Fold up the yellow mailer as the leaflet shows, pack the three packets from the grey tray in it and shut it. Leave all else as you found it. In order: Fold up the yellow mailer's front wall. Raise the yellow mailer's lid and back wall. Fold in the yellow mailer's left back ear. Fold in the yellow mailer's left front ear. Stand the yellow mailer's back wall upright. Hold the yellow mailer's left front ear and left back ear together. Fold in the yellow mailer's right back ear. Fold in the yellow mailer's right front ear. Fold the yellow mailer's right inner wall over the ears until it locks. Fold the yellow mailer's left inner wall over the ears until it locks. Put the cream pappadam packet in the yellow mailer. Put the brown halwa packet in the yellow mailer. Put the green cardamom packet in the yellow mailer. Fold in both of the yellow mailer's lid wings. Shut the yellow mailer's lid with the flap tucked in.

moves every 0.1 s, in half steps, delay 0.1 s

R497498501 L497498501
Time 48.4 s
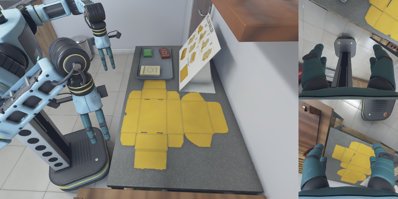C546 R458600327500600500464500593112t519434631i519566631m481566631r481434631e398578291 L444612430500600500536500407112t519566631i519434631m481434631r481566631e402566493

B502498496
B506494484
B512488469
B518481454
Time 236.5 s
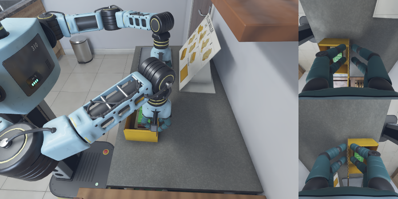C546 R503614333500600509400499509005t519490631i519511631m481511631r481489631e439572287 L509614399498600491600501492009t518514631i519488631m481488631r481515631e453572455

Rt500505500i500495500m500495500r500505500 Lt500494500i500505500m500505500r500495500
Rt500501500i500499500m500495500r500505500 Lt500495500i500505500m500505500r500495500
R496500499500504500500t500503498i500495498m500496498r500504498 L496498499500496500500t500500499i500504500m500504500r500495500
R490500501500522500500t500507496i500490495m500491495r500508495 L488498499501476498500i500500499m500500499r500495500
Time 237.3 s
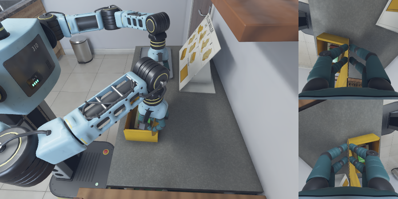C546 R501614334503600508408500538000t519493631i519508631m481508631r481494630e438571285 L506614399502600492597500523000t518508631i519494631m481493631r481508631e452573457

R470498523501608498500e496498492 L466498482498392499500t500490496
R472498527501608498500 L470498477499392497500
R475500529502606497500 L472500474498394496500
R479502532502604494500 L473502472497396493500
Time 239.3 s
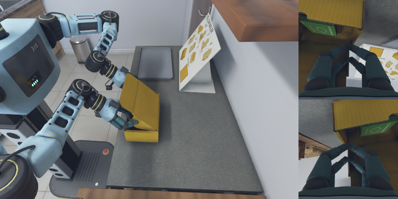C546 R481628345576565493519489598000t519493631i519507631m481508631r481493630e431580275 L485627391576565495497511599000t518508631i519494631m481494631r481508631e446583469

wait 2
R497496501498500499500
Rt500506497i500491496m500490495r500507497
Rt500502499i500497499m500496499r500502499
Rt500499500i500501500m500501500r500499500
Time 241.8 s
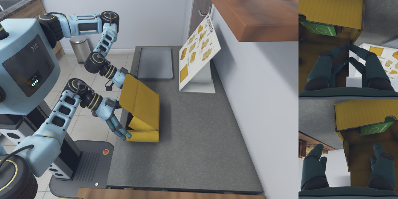C546 R478625346576564493518489598112t519434631i519566631m481568630r481434631e430580274 L485628391576564496497511599000t518508631i519494631m481494631r481508631e446583469

R465490467497494522500
R475494437490486537500
R482484416483476547500
R494462416477464552500m500499500
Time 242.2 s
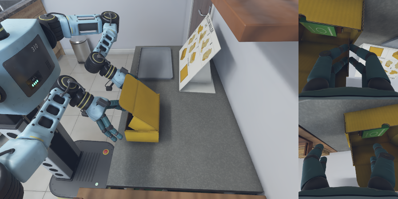C546 R471623341569572494515493599112t519434631i519566631m481567631r481434631e425576268 L485628391576564495497511599000t518508631i519494631m481494631r481508631e446583469

R504440433474452550500
R517428468471444543500
R524426500471440536500
R529428517474438531500
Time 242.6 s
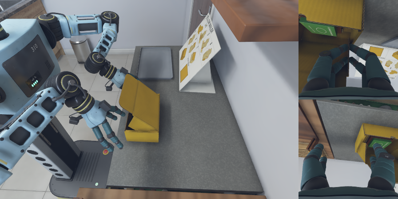C546 R470615328546589497489510599112t519434631i519566631m481566631r481434631e415569260 L485628391576564496497511599000t518508631i519494631m481494631r481508631e446583469

R529428525478438529500
R529430525481436528500e543460543
R530432527482436527500
R532440538485436522500m500501500
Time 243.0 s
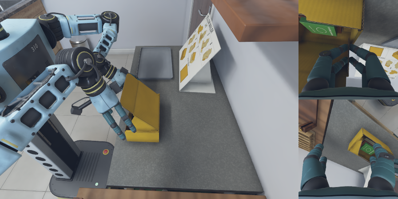C546 R475602331529596498450517585112t519434631i519566631m481566631r481434631e422562267 L485627391576564496497511599000t518508631i519494631m481494631r481508631e446583469

R536454551488438518500
R539474565489446512500
R539490575491454506500
R538500579493460503500
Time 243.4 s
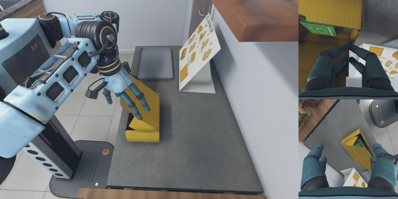C546 R481594339517599499420514558112t519434631i519566631m481567631r481434631e431557278 L485628391576564496497511599000t518508631i519494631m481494631r481508631e446583469

R537506581494460501500
R537506581496460499500e536494582
R537506581496462499500e529494582
R537506581496462499500e526496587
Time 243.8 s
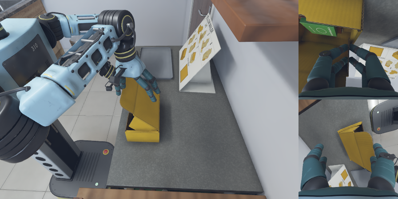C546 R489594354514599499407514535112t519434631i519566631m481567631r481434631e439556292 L485628391576564496497511599000t518508631i519494631m481494631r481508631e446583469

R534510578496462499500e521502584
R514520565497470498500
R495530547498478499500
R483530525
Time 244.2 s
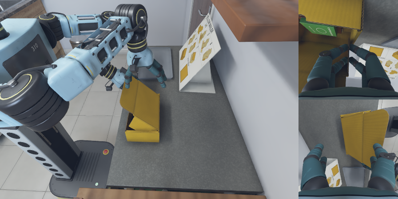C546 R495596367513599499402513513112t519434631i519566631m481567631r481434631e443556307 L485628391576564496497511599000t518508631i519494631m481494631r481508631e446583469

R482522509
R487512501 Lt500491496i500511495m500515492r500489494
hold
hold
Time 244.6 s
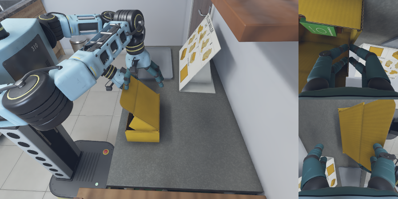C546 R492600371514599499401514508112t519434631i519566631m481567631r481434631e444558308 L485628391576564496497511599000t518508631i519494631m481493631r481508631e446583469

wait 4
R498500499
hold
hold
Lt500496499i500506498m500508497r500494498
Ri500499501 Lt500499500i500499500m500499500r500499500
Lt500502500i500498500m500498500r500502500
Lt500504500i500496500m500496500r500504500
Lt500510499i500489499m500489499r500511499
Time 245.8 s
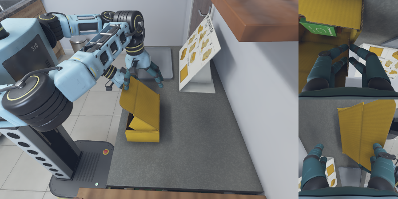C546 R492600371513599499401513508112t519434631i519566632m481567631r481434631e444558307 L485628391576564496497511599002t518510632i519492631m481491632r481509631e446583469

Lt500522499i500478500m500477499r500522500
Lt500533498i500469500m500469500r500531501
Ri500501499 Lt500541497i500463500m500464500r500537500
Lt500536499i500461499m500462499r500538499
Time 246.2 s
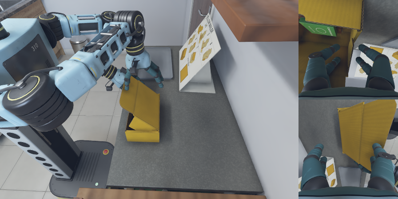C546 R492601371513599499401513508112t519434631i519565632m481567631r481434631e444558307 L485628391576564496497511599054t518538631i519468632m481467632r481534632e446583469

Lt500521500i500472499m500473499r500527499
Lt500508501m500483499
Ri500502499 Lm500490498
Rm500499500 Lm500493498
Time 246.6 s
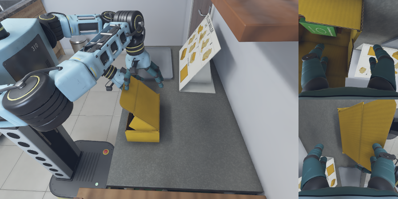C546 R492601371513599499401513508112t519434631i519565631m481567631r481434631e444558307 L485628391576564496497511599112t518566631i519435631m481436632r481565631e446583469

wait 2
Ri500503499
L494494498
L484488499
L468478500
L453468502501502498500e502484501
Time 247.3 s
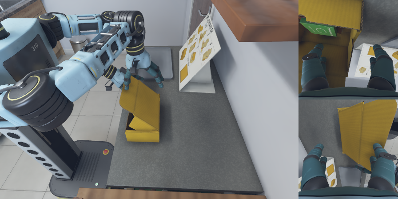C546 R492601371513599499401513508112t519434631i519566631m481565631r481434631e444558307 L484627391576564496497511599112t518566631i519434631m481433631r481566631e446583469

L449470504502502501500m500500499
L457482510498502506500m500502501
L469498528496500517500m500503501
L480512551495498528500
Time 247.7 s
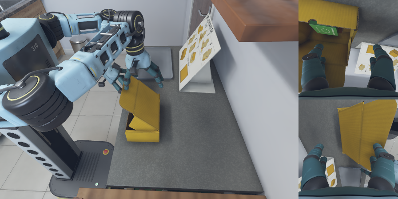C546 R492601370513599499401514508112t519434631i519566631m481565631r481434631e444558307 L476622392576565495498511599112t518566631i519434631m481432630r481566631e446581470

L486518578491496542500
L493520599487494552500
L517514600469482554500
L556508588449462550500
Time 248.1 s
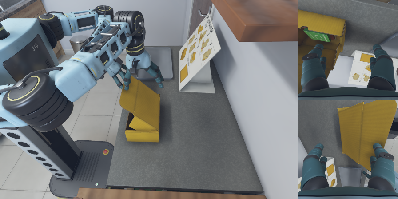C546 R492601370513599499401513508112t519434631i519566631m481565631r481434631e444558307 L474626404560580492493515599112t518566631i519434631m481434631r481566631e435579484

Ri500502500 L592504567436442549500
L611506546432432548500
L617508526432430551500e518508488
L618510507435428553500e547510466
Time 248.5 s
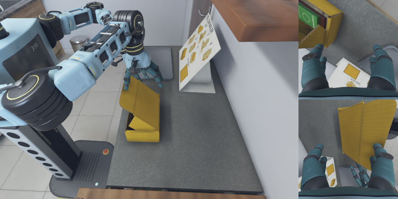C546 R492600371514599499401514508112t519434631i519566631m481565631r481434631e444558307 L486627417537590476458539582112t518566631i519434631m481434631r481566631e424578493

L618512490439430555500
Ri500501499 L612518477440430556500
L608526464443432560500
L604534457443434563500
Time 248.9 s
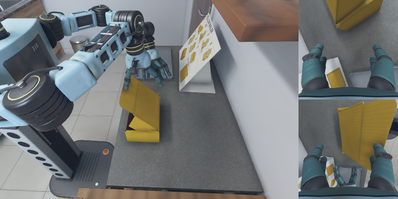C546 R492601371514599499401514508112t519434631i519567631m481565631r481434631e444558307 L507630416520586454416539537112t518566631i519434631m481434631r481566631e433581486

Ri500501499 L581532458454448554500
L545522470473468533500
hold
hold
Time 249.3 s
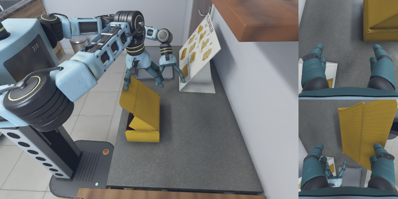C546 R493601371513599499401513508112t519434631i519567630m481565631r481434631e444558307 L523635410510575435401513499112t518566631i519434631m481434631r481566631e444587471

Ri500499500
hold
hold
hold
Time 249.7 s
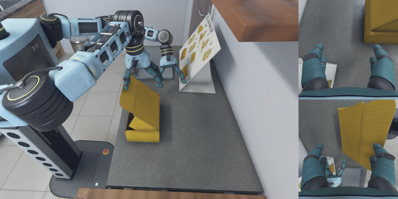C546 R492600371514599499401514508112t519434631i519566631m481565631r481434631e444558307 L523635409511575435401512497112t518566631i519434631m481434631r481566631e444588471

L499500497
hold
Ri500501501 L498498496
L498498496
